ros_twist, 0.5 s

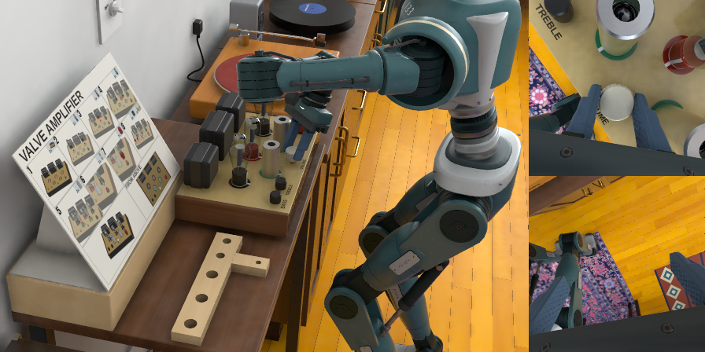R 243 -409 1072, 0 0 -100, 0 -100 0, 110. L 314 179 862, 20 31 -93, 83 -56 -1, 34. Base. Camera -240 1680 1848, 32 -77 -55, -91 -41 4

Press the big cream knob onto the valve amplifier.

right_twist: {linear: {x: 0.000, y: 0.000, z: 0.000}, angular: {x: 0.00, y: 0.00, z: 0.00}}
right_gripper: {position: 0.110}
left_twist: {linear: {x: 0.001, y: -0.001, z: -0.023}, angular: {x: 0.00, y: 0.00, z: 0.00}}
left_gripper: {position: 0.000}
cmd_vel: {linear: {x: 0.000, y: 0.000}, angular: {z: 0.000}}
